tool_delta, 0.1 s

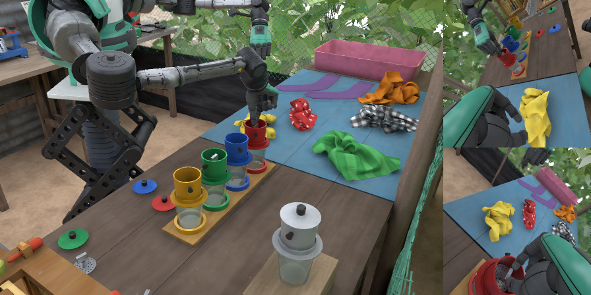R 93 470 966, -1 100 -1, 40 2 91, 4, tips 15 33 125, 16 61 126, 6 43 72, -10 40 65, -22 39 58. L 117 428 1337, 0 100 0, 6 0 100, 5, tips 15 -32 124, 15 -61 125, 6 -44 74, -10 -40 66, -21 -39 60. Base. Camera 649, -1 51 86, 100 1 0

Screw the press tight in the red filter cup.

R500501500500499445501t500500500i500500500m500500502r500500500l501500501 L500500500500500500501t500500500i500499500m500500500r500500500l500500500 B500500500
